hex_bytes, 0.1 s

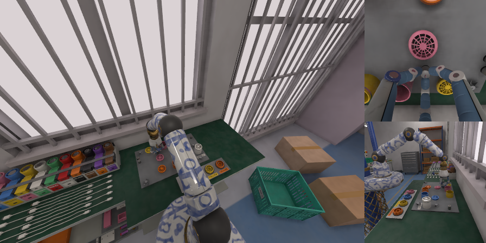R -191 759 576, 0 100 0, -100 0 10, 15, tips 0 -15 146, 14 8 146, -13 8 146. Base. Camera 1549, 0 63 77, 100 0 0

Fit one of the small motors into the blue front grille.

83479877A800800800FF3800800800800800800800800800800800800
